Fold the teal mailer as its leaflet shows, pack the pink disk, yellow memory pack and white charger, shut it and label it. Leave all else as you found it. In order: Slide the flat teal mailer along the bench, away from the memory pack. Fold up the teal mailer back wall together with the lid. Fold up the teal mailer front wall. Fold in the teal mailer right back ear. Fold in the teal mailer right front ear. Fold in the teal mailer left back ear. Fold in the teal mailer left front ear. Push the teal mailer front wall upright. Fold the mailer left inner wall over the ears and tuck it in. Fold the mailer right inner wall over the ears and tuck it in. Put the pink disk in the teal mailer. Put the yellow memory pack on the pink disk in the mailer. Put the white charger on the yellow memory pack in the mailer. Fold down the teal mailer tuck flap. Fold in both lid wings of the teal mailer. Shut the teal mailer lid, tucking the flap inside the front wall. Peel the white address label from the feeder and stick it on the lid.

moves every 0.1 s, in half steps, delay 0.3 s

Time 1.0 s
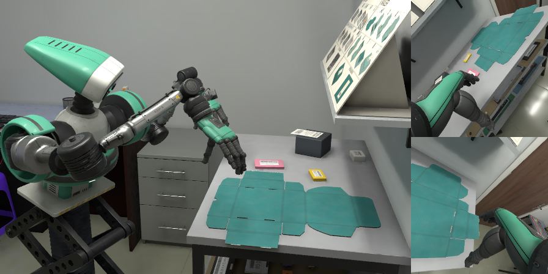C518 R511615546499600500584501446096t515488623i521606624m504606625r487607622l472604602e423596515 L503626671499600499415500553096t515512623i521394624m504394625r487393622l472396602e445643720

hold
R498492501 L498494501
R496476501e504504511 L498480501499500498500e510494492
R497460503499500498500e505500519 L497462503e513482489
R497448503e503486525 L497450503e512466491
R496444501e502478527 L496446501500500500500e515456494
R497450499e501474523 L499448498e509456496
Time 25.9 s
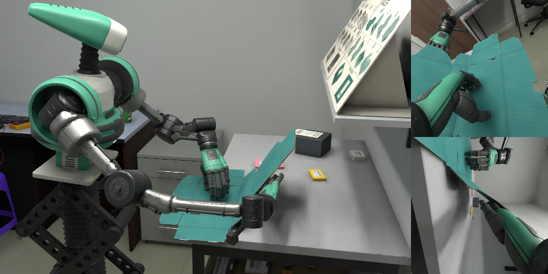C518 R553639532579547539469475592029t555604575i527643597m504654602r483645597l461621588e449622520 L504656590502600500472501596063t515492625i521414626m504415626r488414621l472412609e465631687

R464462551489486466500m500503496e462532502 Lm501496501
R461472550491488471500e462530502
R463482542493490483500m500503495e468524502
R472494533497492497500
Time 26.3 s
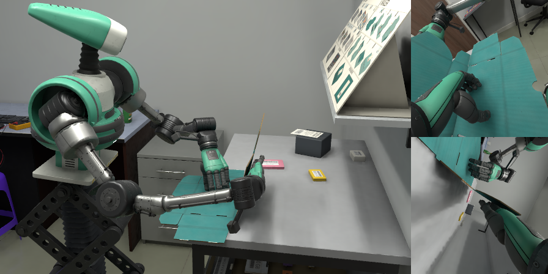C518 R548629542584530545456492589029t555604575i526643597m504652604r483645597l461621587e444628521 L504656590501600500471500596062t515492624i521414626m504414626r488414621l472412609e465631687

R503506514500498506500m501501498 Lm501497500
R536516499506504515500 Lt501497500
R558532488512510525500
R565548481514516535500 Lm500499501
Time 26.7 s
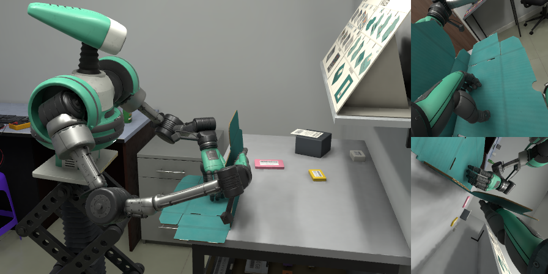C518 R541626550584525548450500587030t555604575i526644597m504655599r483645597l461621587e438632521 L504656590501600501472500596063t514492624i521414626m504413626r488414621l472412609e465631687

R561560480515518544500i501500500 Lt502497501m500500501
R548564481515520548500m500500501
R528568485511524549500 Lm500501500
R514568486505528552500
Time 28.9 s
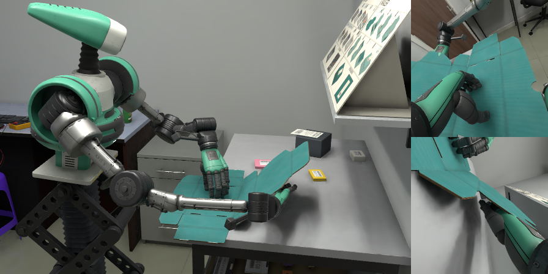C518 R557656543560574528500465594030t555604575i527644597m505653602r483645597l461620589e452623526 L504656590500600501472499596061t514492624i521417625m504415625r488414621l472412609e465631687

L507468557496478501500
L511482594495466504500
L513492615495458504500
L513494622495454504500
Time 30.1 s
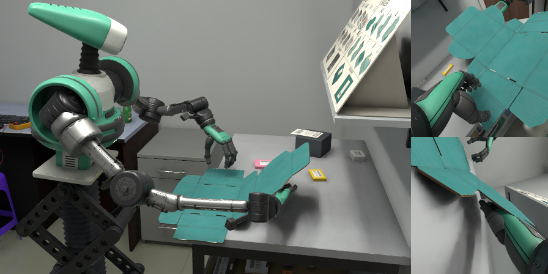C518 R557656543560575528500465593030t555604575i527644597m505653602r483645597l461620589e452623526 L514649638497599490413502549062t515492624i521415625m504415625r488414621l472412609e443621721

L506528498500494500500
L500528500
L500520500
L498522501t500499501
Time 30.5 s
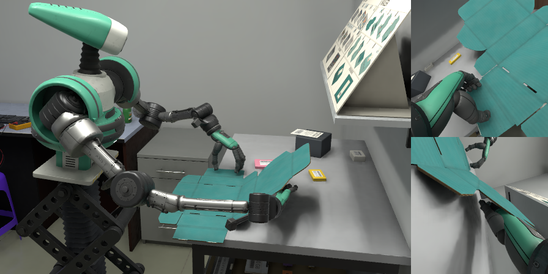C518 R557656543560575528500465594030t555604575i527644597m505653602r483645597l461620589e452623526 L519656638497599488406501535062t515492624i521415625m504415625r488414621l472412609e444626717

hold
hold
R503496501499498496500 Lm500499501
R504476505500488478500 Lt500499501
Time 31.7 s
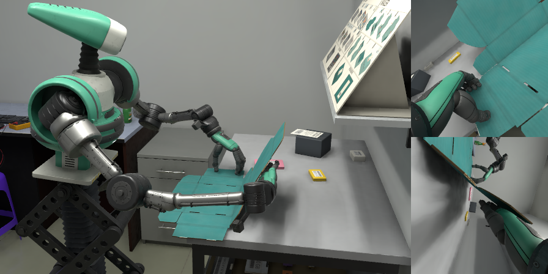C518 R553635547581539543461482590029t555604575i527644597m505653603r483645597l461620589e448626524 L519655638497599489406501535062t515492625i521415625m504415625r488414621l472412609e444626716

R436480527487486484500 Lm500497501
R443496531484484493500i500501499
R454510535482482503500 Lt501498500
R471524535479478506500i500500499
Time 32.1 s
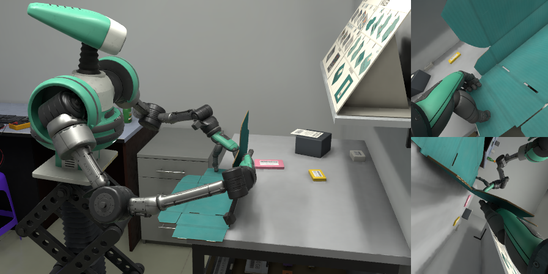C518 R540626551583526548450501586029t555604575i527643598m505653602r483645597l461620589e437633521 L519655638497599489406501535062t514492624i521415625m504415625r488414621l472412609e444626716

R486534536475476508500i500499501 Lm499497501
R500540532472478507500i501500500
R509544529467482504500i502503496
R513542521465488503500i503502497
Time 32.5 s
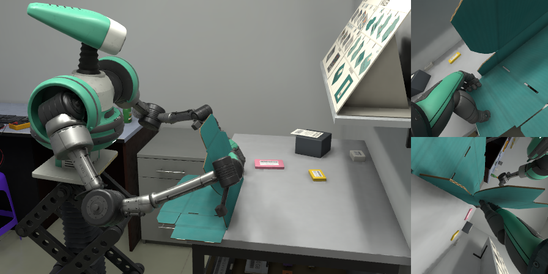C518 R532630559575537556437513577029t555604575i525641599m505654602r483645597l461620589e436632519 L519656638497599489406502535062t515492624i521415625m504415625r488414621l472412609e444626716

R510538515465494499500 Lt501498501
R497526508471504492500i504503497
R485516500477514485500i505500500
R480516497482518481500
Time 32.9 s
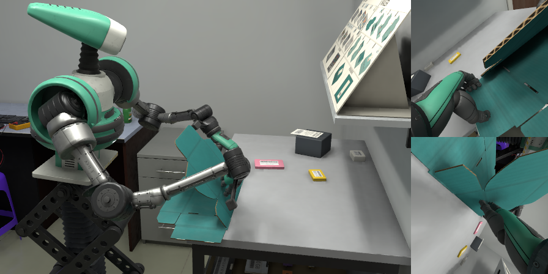C518 R533639563569550553430526566030t555604575i524643597m505654602r483645597l461620589e440629520 L519656638497599489406502535062t515492624i521415625m504415625r488414621l472412609e444626716

R477518501483518479500i510498502
R475524503485520478500i514498503 Lt502499500
R479528506485520478500i517499502
R489530511i520499502 Lt503499500
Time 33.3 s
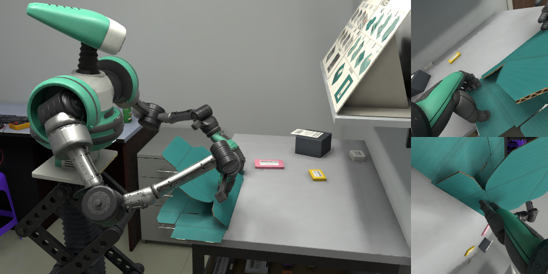C518 R529639562578550538440543567030t555604575i514644594m501653602r483645597l461620589e433631515 L519655638497599489406501535062t514492625i521415625m504414625r488414621l472412609e444626716

Rt500501499i522499502m505502498
R501532513t500501498i524500501m505502497
R501532513489506489500t500502497i525499502m506503497
Rt499502497i527499501m507503496 Lt504499501
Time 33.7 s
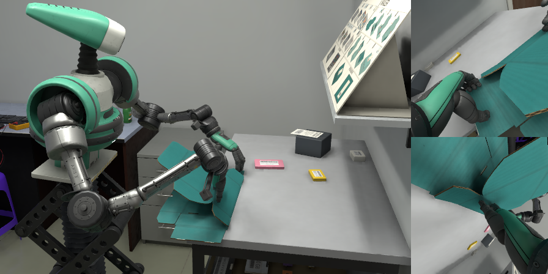C518 R526639561583546532446547570029t555603576i512642596m500651604r483645597l461620589e427633513 L519655638498599489406502535062t514492624i521415625m504414625r488414621l472412609e444626716

Rt499502497i528499501m507504496
Rt499502497i529499500m508504495
Ri530499500m509504495
Rt501500498i531499499 Lt504500500m500498500
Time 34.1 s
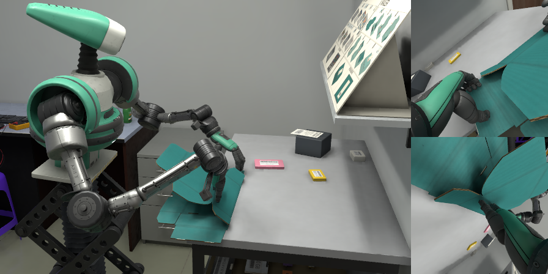C518 R526639561583546532446548570028t556603575i514642597m501652604r483645597l461620588e427633513 L519655638498599489406502535062t514491624i521415625m504414625r488414621l472412609e444626716

Rt501500499i532498499m509504494
Ri532498498
Rt501499501m508504495
R506530509m508503497 Lt504501501m500499501
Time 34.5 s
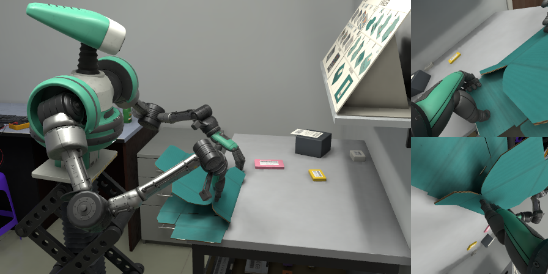C518 R525639561583546532447547570027t555605572i516643597m503652603r483645597l461621588e427633513 L519655638497599489406501535062t515491624i521415625m504414625r488414621l472412609e444626716

Rt500499502
Ri531497500m507503496
Ri530498500m506504495
Ri530497500 Lm499499500
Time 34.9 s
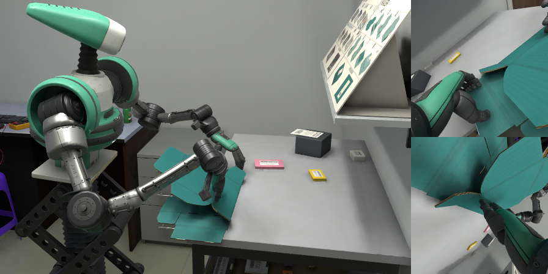C518 R525639561583546532447547571029t556604574i518643596m505653603r483645597l461621588e427633513 L519655638497599489406501535062t515491624i521415625m504414625r488414621l472412609e444626716

Ri530497500m505504495
Ri530498499 Lt504502500
Ri530497500
Rm504503496
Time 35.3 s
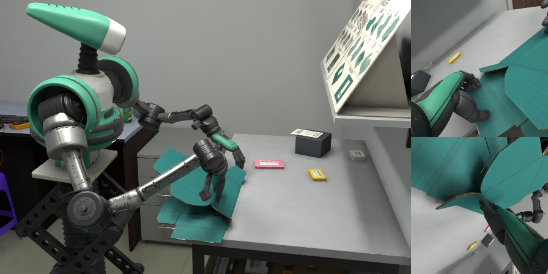C518 R526639561583546531447547571030t556604574i518644595m506654602r483645597l461621588e427633513 L519655638497599489406501535062t515491625i521415625m504414625r488414621l472412609e444626716

Ri529497499
Lm499499501
Ri530496500m503503497
Ri529496500
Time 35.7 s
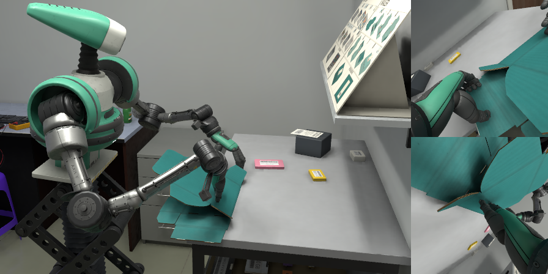C518 R526639562583546531447547571031t556604574i519645595m506654601r483645597l461621588e427633514 L519656638497599489407501535062t515492624i521415625m504414625r488414621l472412609e444626716

Ri530497499m502503496
Ri529497499m502504495l499502497
hold
Ri529496499m501503495
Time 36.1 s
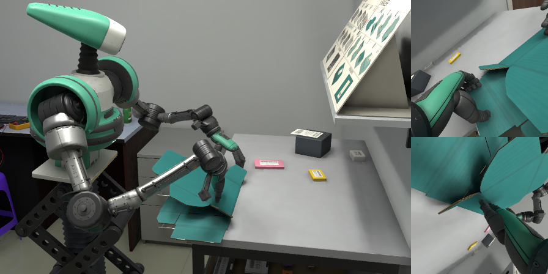C518 R525640562583546531447547571030t556604574i519644596m506653602r483645597l461621588e426633514 L519655638498599489407502536062t515492624i521415625m504414625r488414621l472412609e444626716

Ri529496498m501504494
Ri528496499l500502497
Ri529497497m500503497
Ri529496498m501502497
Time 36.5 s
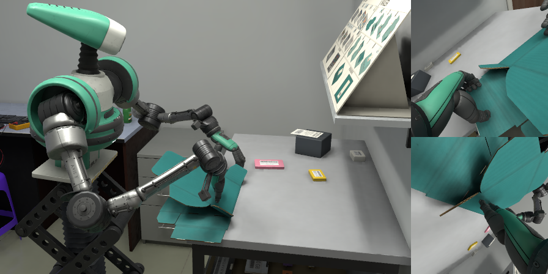C518 R525640562583546531448548571031t556604574i519645595m506654601r483645597l460621588e426633514 L519655638498599489407502536062t515492624i521415625m504414625r488414621l472412609e444626716

Ri529495500m501500499
Ri528495501m501499500 Lm500499500
Ri529495502m501501499
Ri528496503m501498503
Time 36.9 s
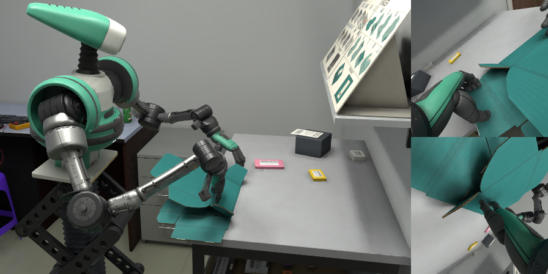C518 R525640562583546531447548570032t556604574i519645592m505656598r483645597l461621588e426633514 L519655638498599489407502536062t515492624i521415625m504414625r488414621l472412609e444626716

Ri529495503m500498503
Ri528495504 Lt503502500m499500500
Rm499499502
hold
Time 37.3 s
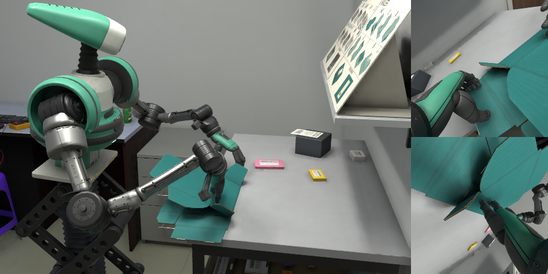C518 R525640562583546531447548570031t556604574i520645592m505655599r483645597l461621588e426633514 L519656638497599489407501535062t515492624i521415625m504414625r488414621l472412609e444626716

Ri529494504
Lt503502501m500500501
Ri528493505
Ri528491505
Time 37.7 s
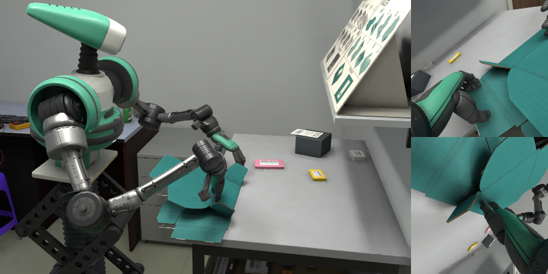C518 R525640562583546531447548570031t556604574i520646593m504654602r483645597l461621588e426633514 L519656638497599489407501536062t515492624i521415625m504414625r488414621l472412609e444626716

hold
Ri528491506
Ri526491506
Ri525490507 Lm499501500
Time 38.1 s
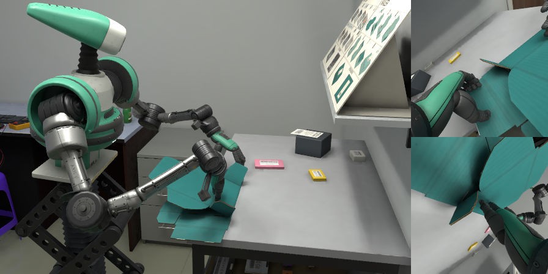C518 R525640562583546531447548570031t556604574i522646594m504654602r483645597l461621588e426634514 L519655638497599489406502535062t515492625i521415625m504414625r488414621l472412609e444626716

Ri526492505
Ri525490507 Lt502503500
Ri525490507
Ri525488508
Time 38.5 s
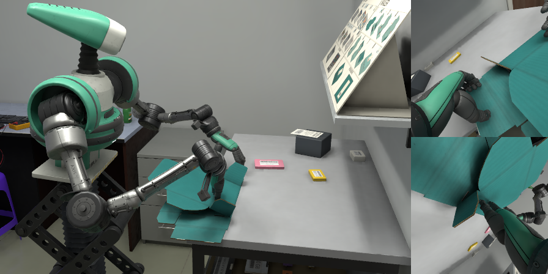C518 R525640563583546530448548570031t556604574i524646594m504654602r483645597l461621588e426634514 L519655638497599489406502535062t516492625i521415625m504414625r488414621l472412609e444626716

Ri524488508
Ri523487508
Ri523487509
hold
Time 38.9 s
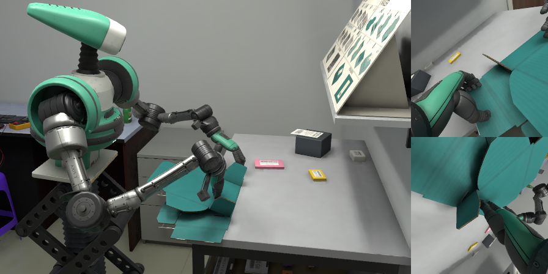C518 R525641563583546530448548571031t556604574i526646594m504654602r483645597l461621588e426634514 L519655638497599489406502535062t516492624i521415625m504415625r488414621l472412609e444626716

Ri523488509 Lt501503501
Ri522487509
Ri522485511 Lm500500501
Lt501503500
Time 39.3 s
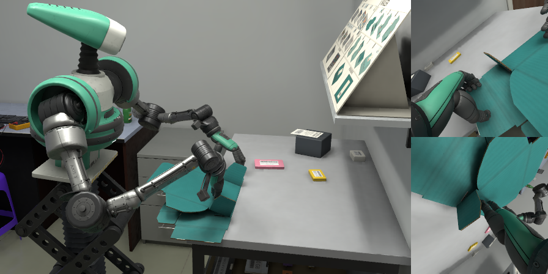C518 R525641563583546530448548571031t556604574i527646593m504654602r483645597l461621588e425634514 L519655638497599489406502535062t516492624i521415625m504414625r488414621l472412609e444626716

hold
Ri521484512 Lt500503499
hold
Ri521483512 Lt500503500m501500500
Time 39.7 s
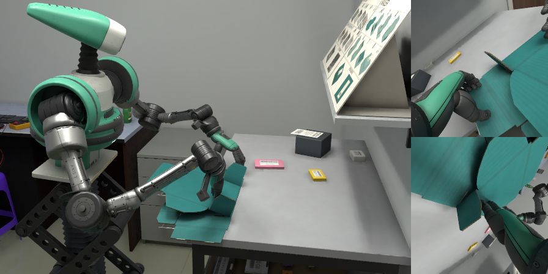C518 R525641563583546530448548571031t556604574i527646594m504654602r483645597l461621588e425634514 L519655638497599489406502535062t516491625i521415625m504415626r488414621l472412609e444626716

Ri520483513
Ri520482513
Lt499504500
Lt498504500
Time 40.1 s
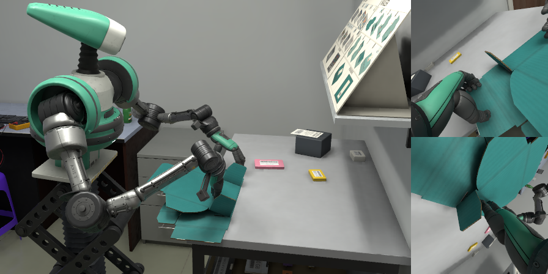C518 R525641563583546530448548571030t556604574i527644596m504654602r483645597l461621588e425634514 L519655638498599489406502535062t516491624i521415625m504415625r488414621l472412609e444626716

Ri520484512
Ri520484512
hold
Ri520484511 Lt497504500
Ri520485510
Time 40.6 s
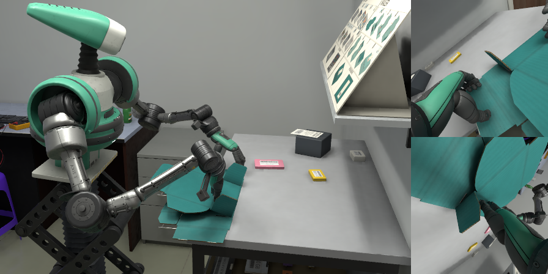C518 R524641563583546530448548571030t556604574i527643597m504654602r483645597l461621587e425634514 L519656638498599489406502535062t516491624i521415625m504415625r488414621l472412609e444626716

Ri520484511 Lm500499500
Ri520485510
Lt497505500
Ri519484510
Rl500500499 Lt497505500
hold
Ri519483512
Ri519485511l500500499 Lm500500501
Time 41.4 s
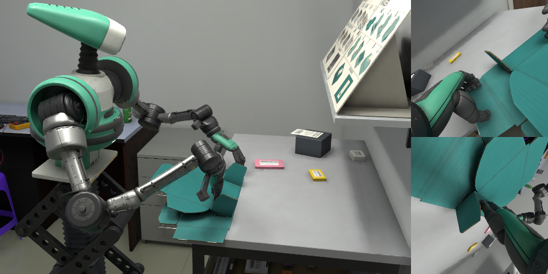C518 R524641563583546530448548571030t556604574i527643597m504654602r483645597l461621587e425634514 L519656638497599489406501535062t516491624i521415625m504414625r488414621l472412609e444626716

Rl499503496 Lt496506500
hold
Ri519484512
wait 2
Lt496505500
Lm500499500
